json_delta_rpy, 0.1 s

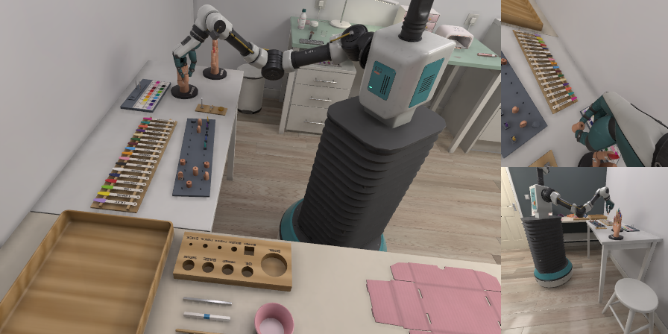R 569 -515 960, 0 0 -100, 99 -10 0, 5, tips 15 31 124, 16 58 125, 7 44 64, -10 41 57, -22 41 51. Base. Camera 996 559 1516, -44 -60 -66, -85 53 8

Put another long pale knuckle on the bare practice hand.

{"arm": {"position": {"x": -5.1, "y": -20.3, "z": 10.1}, "rotation": {"roll": -0.2, "pitch": 0.1, "yaw": -0.2}, "grip": 0.00}}
